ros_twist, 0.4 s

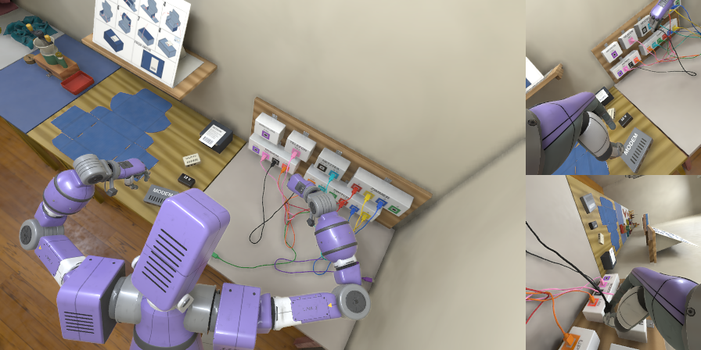R 568 -355 237, 62 -26 -74, 41 91 2, 4, tips 17 33 124, 17 58 126, 7 45 63, -10 43 55. L 458 220 264, 0 -1 -100, -82 57 -1, 15, tips 15 -25 124, 15 -68 125, 6 -43 75, -10 -40 67. Base. Camera -22 -173 1251, 51 -3 -86, 11 -99 10

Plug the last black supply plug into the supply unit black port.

right_twist: {linear: {x: 0.105, y: -0.126, z: -0.002}, angular: {x: 0.01, y: 0.00, z: 0.02}}
right_gripper: {position: 0.000}
right_thumb: {thumb_x: -0.002, thumb_y: 0.019, thumb_z: -0.007}
right_index: {index_x: 0.001, index_y: -0.021, index_z: -0.008}
right_middle: {middle_x: 0.000, middle_y: 0.000, middle_z: 0.000}
right_ring: {ring_x: 0.000, ring_y: 0.000, ring_z: 0.000}
left_twist: {linear: {x: 0.000, y: 0.000, z: 0.000}, angular: {x: 0.00, y: 0.00, z: 0.00}}
left_gripper: {position: 0.016}
left_thumb: {thumb_x: 0.000, thumb_y: 0.000, thumb_z: 0.000}
left_index: {index_x: 0.000, index_y: 0.000, index_z: 0.000}
left_middle: {middle_x: 0.000, middle_y: 0.000, middle_z: 0.000}
left_ring: {ring_x: 0.000, ring_y: 0.000, ring_z: 0.000}
cmd_vel: {linear: {x: 0.000, y: 0.000}, angular: {z: 0.000}}
